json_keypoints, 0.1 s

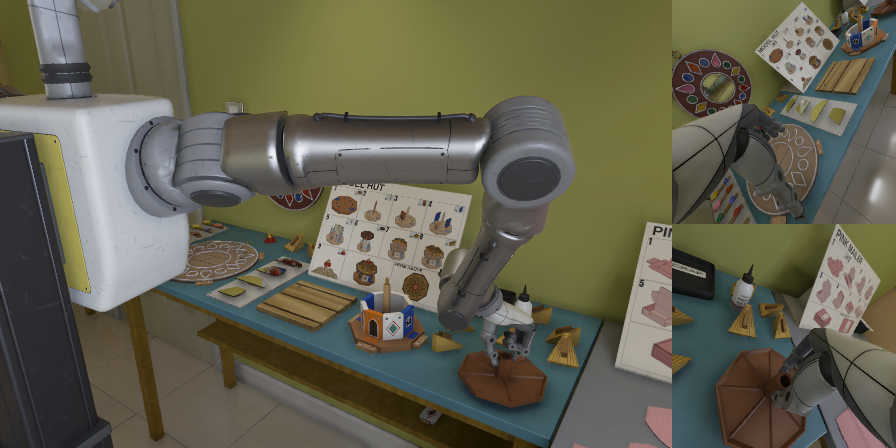R 494 -554 61, 0 1 -100, 69 -73 0, 12, tips 15 30 134, 19 69 136, 7 48 69, -11 45 61. L 498 402 222, 0 0 -100, -82 57 0, 104, tips 9 10 133, 25 -112 135, 6 -113 135, -11 -113 131. Base. Camera -396 -705 650, 81 48 -33, 50 -86 -3
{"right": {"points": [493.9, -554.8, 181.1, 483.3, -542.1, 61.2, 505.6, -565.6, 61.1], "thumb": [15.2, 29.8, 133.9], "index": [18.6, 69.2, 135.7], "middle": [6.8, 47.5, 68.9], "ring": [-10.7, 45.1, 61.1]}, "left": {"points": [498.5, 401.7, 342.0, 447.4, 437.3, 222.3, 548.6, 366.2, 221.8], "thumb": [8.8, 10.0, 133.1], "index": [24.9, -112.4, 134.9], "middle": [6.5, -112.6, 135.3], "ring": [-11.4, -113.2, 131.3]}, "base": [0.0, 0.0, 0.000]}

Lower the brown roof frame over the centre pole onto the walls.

{"right": {"points": [499.2, -535.6, 206.1, 492.8, -527.3, 86.2, 506.5, -542.0, 86.1], "thumb": [18.2, 50.8, 126.9], "index": [20.5, 47.1, 127.6], "middle": [6.8, 48.2, 67.9], "ring": [-10.7, 47.1, 60.1]}, "left": {"points": [497.9, 401.9, 342.3, 446.9, 437.3, 222.5, 548.1, 366.2, 222.2], "thumb": [8.8, 9.9, 133.1]}}
